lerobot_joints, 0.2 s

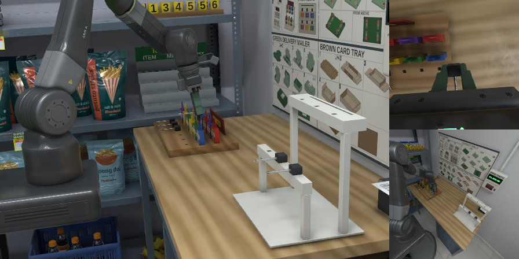R joints -36 34 95 -8 44 42, 504 217 155, 17 0 -99, 0 -100 0, 23. Torso joints 525. Base. Camera 200 -1248 504, 19 95 -27, 98 -21 -6
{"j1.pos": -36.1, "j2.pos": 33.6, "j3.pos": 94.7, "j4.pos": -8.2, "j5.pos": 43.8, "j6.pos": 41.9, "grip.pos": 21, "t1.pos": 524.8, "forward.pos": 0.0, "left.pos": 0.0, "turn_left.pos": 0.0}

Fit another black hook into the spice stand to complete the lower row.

{"j1.pos": -30.0, "j2.pos": 31.3, "j3.pos": 96.1, "j4.pos": -7.3, "j5.pos": 44.1, "j6.pos": 35.2, "grip.pos": 0, "t1.pos": 524.8, "forward.pos": 0.0, "left.pos": 0.0, "turn_left.pos": 0.0}
